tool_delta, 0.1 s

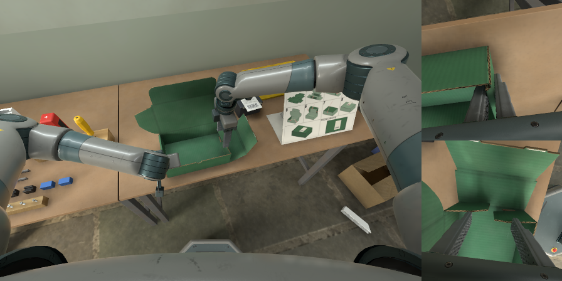R 50 649 455, 0 100 1, 25 1 -97, 74. L -185 702 363, -12 87 48, -97 1 -25, 11. Base. Head 0 56. Camera 738, 0 83 56, 100 0 0

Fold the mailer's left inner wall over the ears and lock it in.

R502502510499500500502 L500503501499500500489 E500500
